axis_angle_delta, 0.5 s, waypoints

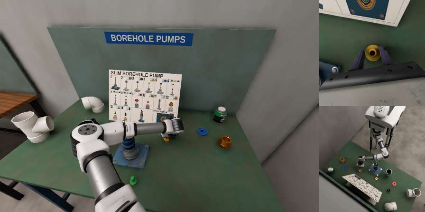R 780 2 36, 48 17 -86, 34 -94 0, 42. Base. Head 5 36. Camera 257 8 647, 80 7 -59, 9 -100 0

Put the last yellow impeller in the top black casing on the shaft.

position: 0.0 0.0 0.1; rotation: -0.08 1.00 0.00 0.5; gripper: 1.2
base: 0.0 0.0 0.0
